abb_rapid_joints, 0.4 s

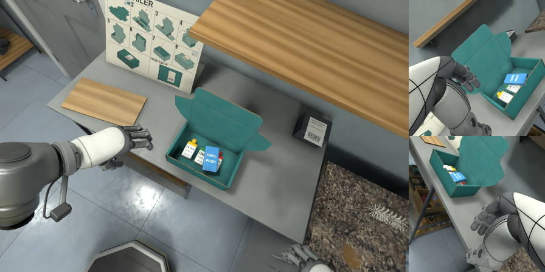R joints 91 102 -114 109 -51 24 140, 533 -400 165, 7 5 -100, 82 57 9, 34, tips 14 25 134, 25 76 135, 7 76 135, -12 76 131. L joints 65 62 -60 138 40 -71 70, 583 98 245, 24 -11 -97, -87 41 -26, 71, tips 12 -7 134, 25 -94 135, 7 -95 135, -11 -95 131. Torso joints 772. Base. Camera 503 -81 738, 40 8 -91, 45 -89 12
T_ROB_R: MoveAbsJ [91.2,102.3,-114.2,108.7,-50.7,24.1,139.6], vmax, fine, tool0;
T_ROB_R: g_MoveTo 34.2;
T_ROB_R: Set_thumb [14.5,25.4,133.7];
T_ROB_R: Set_index [25.0,75.7,135.1];
T_ROB_R: Set_middle [6.8,76.1,134.7];
T_ROB_R: Set_ring [-11.6,76.4,131.0];
T_ROB_L: MoveAbsJ [65.2,62.4,-59.7,137.9,39.7,-71.1,69.6], vmax, fine, tool0;
T_ROB_L: g_MoveTo 70.9;
T_ROB_L: Set_thumb [11.5,-7.2,133.7];
T_ROB_L: Set_index [25.2,-94.0,135.3];
T_ROB_L: Set_middle [7.0,-94.6,135.3];
T_ROB_L: Set_ring [-11.5,-94.6,131.2];
Set_torso [772.3];
Set_base [0.0,0.0,0.0];

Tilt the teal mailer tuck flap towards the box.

T_ROB_R: MoveAbsJ [91.1,102.9,-114.2,109.1,-50.4,24.2,139.1], vmax, fine, tool0;
T_ROB_R: g_MoveTo 34.4;
T_ROB_R: Set_thumb [13.9,25.3,133.7];
T_ROB_R: Set_index [25.0,75.7,135.0];
T_ROB_L: MoveAbsJ [65.4,62.2,-59.7,138.4,39.7,-71.8,70.0], vmax, fine, tool0;
T_ROB_L: Set_thumb [11.8,-7.0,133.6];
T_ROB_L: Set_index [25.1,-94.6,135.3];
T_ROB_L: Set_middle [7.0,-94.8,135.4];
T_ROB_L: Set_ring [-11.5,-94.7,131.2];
Set_base [0.9,0.8,0.0];
